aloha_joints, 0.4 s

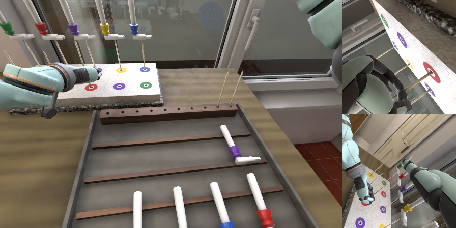R joints 127 44 -59 55 139 -85 2, 673 -8 295, 9 22 -97, 37 90 24, 25, tips 46 87 63, 22 121 81, 3 129 86. L joints 113 68 -92 100 31 -38 19, 755 163 100, 88 30 -36, -30 95 5, 0, tips 15 -30 90, 16 -45 92, 5 -37 57. Torso joints 73. Base. Head -9 23. Camera 290 -13 376, 69 -14 -71, -14 -99 6
[1.973, 1.185, -1.611, 1.749, 0.543, -0.668, 0.324, 0.00, 0.015, -0.030, 0.090, 0.016, -0.045, 0.092, 0.005, -0.037, 0.057, 2.220, 0.775, -1.034, 0.965, 2.419, -1.485, 0.034, 0.31, 0.046, 0.087, 0.063, 0.022, 0.121, 0.081, 0.003, 0.129, 0.086, 0.073, 0.000, 0.000, 0.000, -0.150, 0.398]

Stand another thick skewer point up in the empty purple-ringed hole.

[1.973, 1.185, -1.611, 1.749, 0.543, -0.668, 0.324, 0.09, 0.015, -0.026, 0.090, 0.015, -0.054, 0.092, 0.005, -0.037, 0.061, 2.220, 0.775, -1.034, 0.964, 2.419, -1.485, 0.033, 0.31, 0.047, 0.087, 0.063, 0.022, 0.121, 0.082, 0.003, 0.128, 0.087, 0.073, 0.000, 0.000, 0.000, -0.151, 0.398]
